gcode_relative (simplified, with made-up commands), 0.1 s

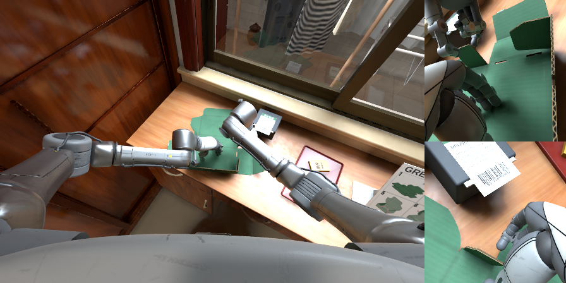R 606 -105 58, 14 44 -89, -7 -89 -45, 27, tips 15 21 122, 16 81 124, 6 47 80, -11 43 71. L 534 25 18, 1 0 -100, -51 86 0, 58, tips 12 -13 134, 24 -86 135, 7 -89 135, -11 -89 131. Base. Head 2 58. Camera 122 4 816, 53 2 -85, 4 -100 0

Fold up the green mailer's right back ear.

T1 G91 G1 X0.0 Y0.0 Z0.0 A0.0 B0.0 C0.0 S27.3
T2 G91 G1 X0.0 Y0.0 Z0.0 A0.0 B0.0 C0.0 S43.7
